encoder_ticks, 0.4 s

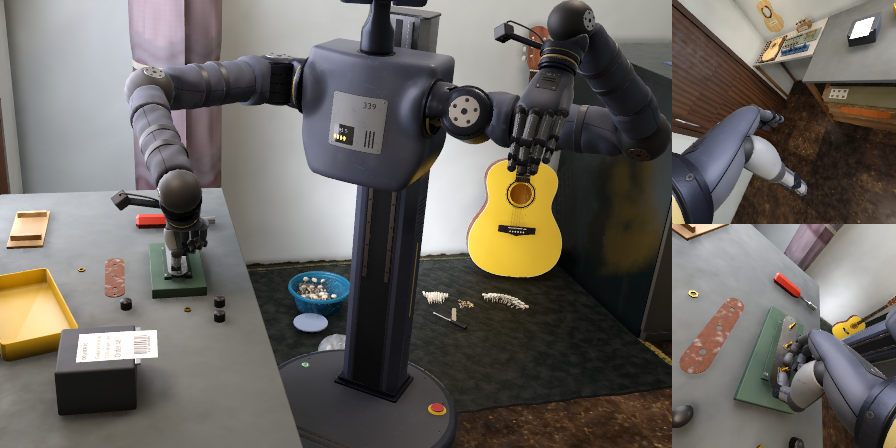R joints 95 21 -112 75 112 -107 -161, 503 -176 37, 0 0 -100, -85 -53 0, 6, tips 18 32 106, 18 62 108, 7 44 74, -10 41 66, -21 39 59. L joints 22 92 27 117 97 -99 29, 374 410 346, 0 0 -100, -100 0 0, 96, tips 15 12 123, 21 -106 124, 4 -106 125, -13 -107 122, -28 -104 102. Torso joints 587. Camera 1607 669 740, -83 -39 -40, -45 89 6
3125,2289,777,2903,3320,831,220,6,18,32,106,18,62,108,7,44,74,-10,41,66,-21,39,59,2293,3093,2353,3384,3151,919,2375,96,15,12,123,21,-106,124,4,-106,125,-13,-107,122,-28,-104,102,587

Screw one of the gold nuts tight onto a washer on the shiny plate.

3116,2295,788,2884,3346,834,270,2,17,32,106,19,55,108,7,44,74,-10,40,65,-21,39,60,2293,3094,2353,3384,3151,920,2375,96,15,12,123,21,-106,124,4,-106,125,-13,-107,122,-28,-104,102,587
